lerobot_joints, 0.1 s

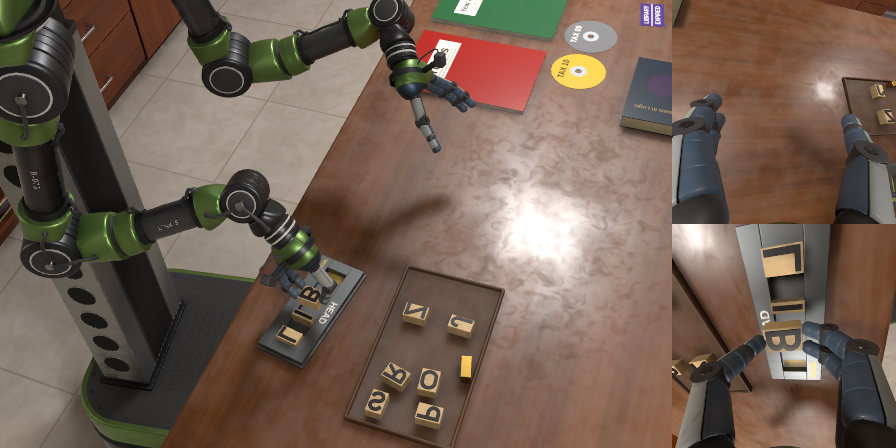R joints -17 -19 125 -27 -67 -141, 420 -174 65, 13 -2 -99, -94 33 -13, 38, tips 0 -28 145, 12 27 146, -12 27 146. L joints 13 7 104 62 -91 60, 621 188 165, 67 -28 -68, -27 -96 13, 126, tips 0 75 145, 12 -74 147, -12 -74 147. Torso joints 606. Base. Camera 783 -1061 1359, -21 62 -76, 97 22 -9
{"right_j1.pos": -17.0, "right_j2.pos": -18.7, "right_j3.pos": 124.5, "right_j4.pos": -27.5, "right_j5.pos": -66.8, "right_j6.pos": -141.4, "right_grip.pos": 30, "right_thumb_x.pos": 0.0, "right_thumb_y.pos": -28.2, "right_thumb_z.pos": 145.1, "right_index_x.pos": 11.5, "right_index_y.pos": 27.1, "right_index_z.pos": 146.5, "right_middle_x.pos": -11.5, "right_middle_y.pos": 27.3, "right_middle_z.pos": 146.1, "left_j1.pos": 13.4, "left_j2.pos": 7.4, "left_j3.pos": 103.7, "left_j4.pos": 62.4, "left_j5.pos": -91.4, "left_j6.pos": 59.7, "left_grip.pos": 100, "left_thumb_x.pos": 0.0, "left_thumb_y.pos": 75.2, "left_thumb_z.pos": 145.4, "left_index_x.pos": 11.5, "left_index_y.pos": -74.1, "left_index_z.pos": 146.5, "left_middle_x.pos": -11.5, "left_middle_y.pos": -74.1, "left_middle_z.pos": 146.5, "t1.pos": 606.4, "forward.pos": 0.0, "left.pos": 0.0, "turn_left.pos": 0.0}

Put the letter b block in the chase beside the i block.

{"right_j1.pos": -16.6, "right_j2.pos": -17.7, "right_j3.pos": 124.0, "right_j4.pos": -25.6, "right_j5.pos": -69.0, "right_j6.pos": -143.9, "right_grip.pos": 19, "right_thumb_x.pos": 0.0, "right_thumb_y.pos": -23.1, "right_thumb_z.pos": 144.0, "right_index_x.pos": 11.5, "right_index_y.pos": 23.0, "right_index_z.pos": 145.5, "right_middle_x.pos": -11.5, "right_middle_y.pos": 23.3, "right_middle_z.pos": 145.2, "left_j1.pos": 13.4, "left_j2.pos": 7.4, "left_j3.pos": 103.8, "left_j4.pos": 62.4, "left_j5.pos": -91.4, "left_j6.pos": 59.7, "left_grip.pos": 100, "left_thumb_x.pos": 0.0, "left_thumb_y.pos": 75.2, "left_thumb_z.pos": 145.4, "left_index_x.pos": 11.5, "left_index_y.pos": -74.1, "left_index_z.pos": 146.5, "left_middle_x.pos": -11.5, "left_middle_y.pos": -74.1, "left_middle_z.pos": 146.5, "t1.pos": 606.5, "forward.pos": 0.0, "left.pos": 0.0, "turn_left.pos": 0.0}
